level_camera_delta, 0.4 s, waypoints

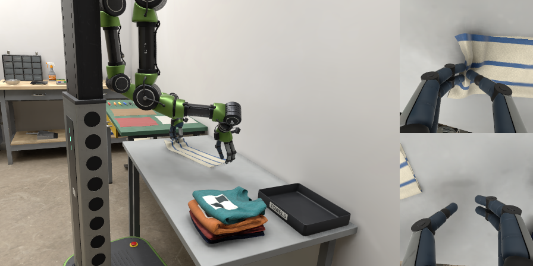R 136 464 1278, 14 98 10, 54 1 -84, 32, tips 0 -25 145, 12 24 146, -12 24 146. L -116 529 1731, -3 100 4, 66 5 -75, 0, tips 0 8 143, 12 -9 145, -12 -9 145. Base. Camera 1372, 1 27 96, 100 -5 0

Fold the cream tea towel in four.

R500500500500500500501t500501500i500500500m500500500 L505476494500500500499t500495497i500506498m500504498 B500500500
